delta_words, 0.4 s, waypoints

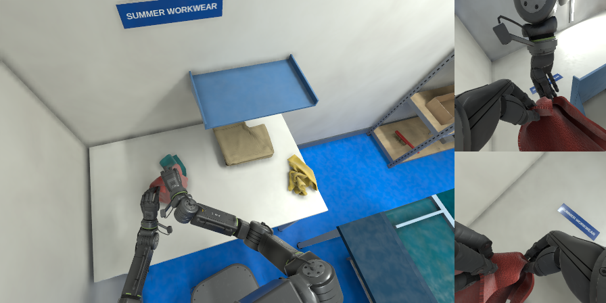R -200 898 362, -32 74 59, -36 -67 65, 3, tips 8 34 105, 18 48 107, 3 51 108, -11 40 102, -23 42 92. L -231 930 307, 7 9 99, -1 100 -9, 0, tips 13 -31 106, 19 -44 106, 2 -41 106, -10 -39 102, -23 -40 91. Base. Camera 1214, 5 88 47, 100 -6 0

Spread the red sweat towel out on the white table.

R right 0 close 3t506522491i499488495m501490495r500500500l500500500 L left 13 up 14 away 8 tipnear 7 cw 16 tipleft 2t505462479i496522489m502510494 B500500500
